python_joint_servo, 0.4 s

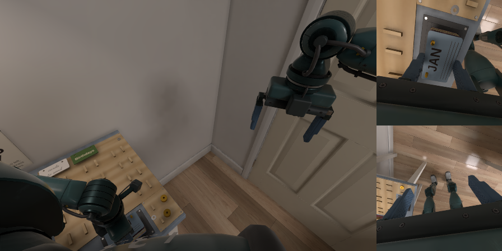R joints 97 25 -86 93 -83 97 -111, 463 -74 336, 0 0 -100, 0 -100 0, 110. L joints 18 74 -71 138 -141 72 41, 198 264 57, 0 0 -100, -48 -88 0, 57. Torso joints 500. Base. Head 20 43. Camera 107 29 628, 69 25 -68, 34 -94 0
right.servo_j([1.688, 0.442, -1.494, 1.629, -1.457, 1.691, -1.943])
right.gripper.move(0.110)
left.servo_j([0.312, 1.291, -1.233, 2.412, -2.469, 1.255, 0.711])
left.gripper.move(0.057)
torso.move(0.500)
base.move(0.000, 0.000, 0.000)
head.move(0.352, 0.751)

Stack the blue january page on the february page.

right.servo_j([1.688, 0.442, -1.494, 1.628, -1.457, 1.691, -1.944])
left.servo_j([0.300, 1.273, -1.241, 2.382, -2.488, 1.240, 0.708])
left.gripper.move(0.049)
head.move(0.349, 0.750)
